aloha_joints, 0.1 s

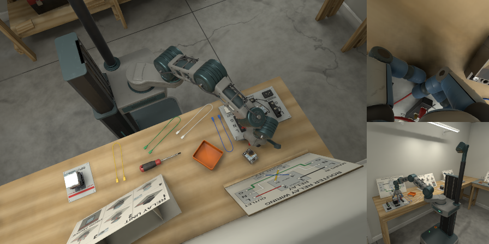R joints 29 36 53 66 -17 68 144, 442 -479 851, 4 17 -98, -97 24 0, 16, tips 0 -17 128, -23 0 125, 0 18 128, -131 0 131. Torso joints 574. Base. Camera 77 -739 1996, 8 38 -92, 93 -37 -7
[0.511, 0.632, 0.926, 1.151, -0.297, 1.188, 2.510, 0.10, 0.000, -0.017, 0.128, -0.023, 0.000, 0.125, 0.000, 0.018, 0.128, -0.131, 0.000, 0.131, 0.574, 0.000, 0.000, 0.000]

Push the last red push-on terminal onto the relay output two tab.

[0.540, 0.592, 0.961, 1.092, -0.307, 1.217, 2.489, 0.10, 0.000, -0.017, 0.128, -0.022, 0.000, 0.125, 0.000, 0.018, 0.128, -0.131, 0.000, 0.131, 0.574, 0.000, 0.000, 0.000]
